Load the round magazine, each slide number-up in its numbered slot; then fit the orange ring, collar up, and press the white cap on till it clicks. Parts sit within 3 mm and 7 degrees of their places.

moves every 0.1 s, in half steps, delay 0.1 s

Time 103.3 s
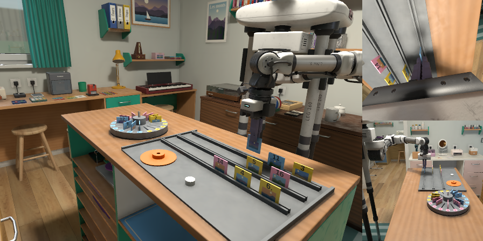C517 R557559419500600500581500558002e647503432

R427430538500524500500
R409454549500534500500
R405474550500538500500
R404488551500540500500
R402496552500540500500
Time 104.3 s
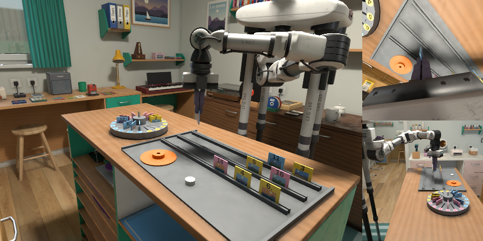C517 R511548443501600500600499499002e599497420

R402500552499540501500
R402500552501542501500
R402500552500542500500
R404500551500540500500
R402500552499540501500
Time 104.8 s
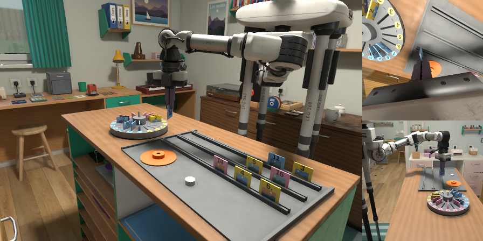C517 R487548456501600500593499464002e571498425

R402500552500540503500
R401500551500542503500
R402500550500542500500
R401504551500540500500
R399510552499534501500
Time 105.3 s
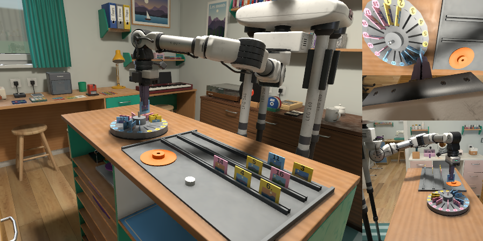C517 R462548469501600500575499433002e546500438

R402518552500526503500
R417528545500516503500
R437542532499508501500
R464554516
R486558505
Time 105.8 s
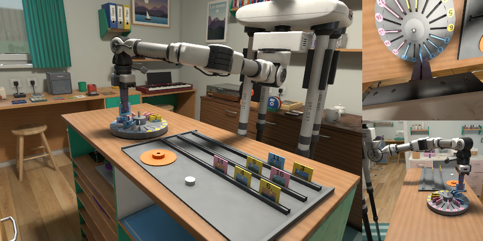C517 R444557479501600500564499424002e530506452

R497548500
R500532500
R500516500
hold
hold
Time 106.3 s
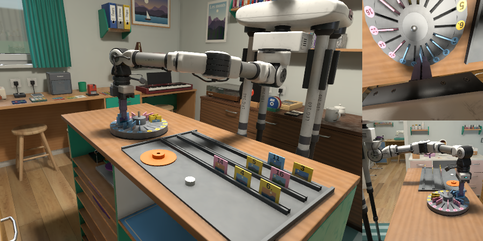C517 R443564479500600500565500424002e530509451

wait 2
R500504500
R500512500
R500518500
R500522500
R500522500
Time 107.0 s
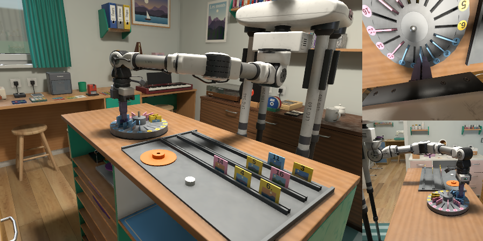C517 R443567479500600500565500424002e530511451

R500522500
R500518500
R501514499
R501508499
hold
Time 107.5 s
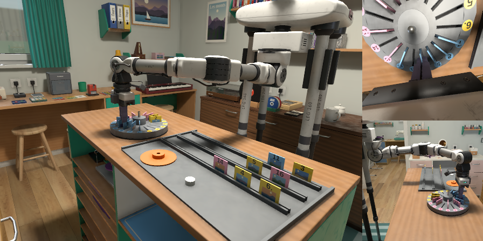C517 R444571479500600500565500424002e530513451

hold
hold
R500500500500500500512
hold
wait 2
R500498500
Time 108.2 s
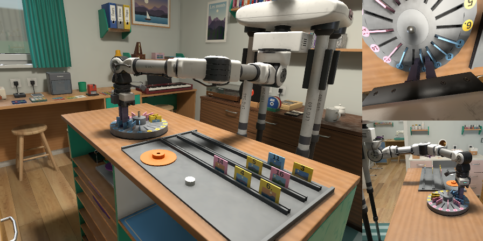C517 R444571479500600500565500424014e530513451

R500496500
R500484500
R500470500
R507456493
R520446480500498500500
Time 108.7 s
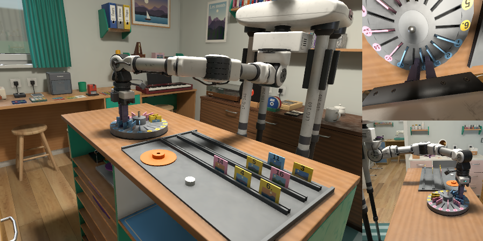C517 R444567479500600500565500424014e530510451

R541448458500490500500
R560460441500478500500
R571476429501468501500
R574488429503464500500
R571494432501462499500
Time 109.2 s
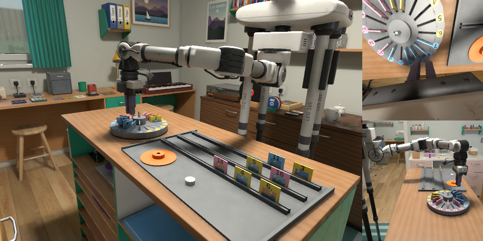C517 R456557466499600500576501435014e545505437

R569498433500460497500
R569500433500460500500
R571500432500460500500
R569500430500460500500
R568500432501460499500
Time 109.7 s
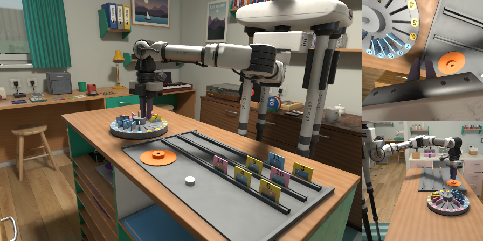C517 R474557449499600500594501465014e564503426

R569500433501460499500
R569500433501460499500
R569500433499460499500
R568500432499460499500
R569500430500460500500
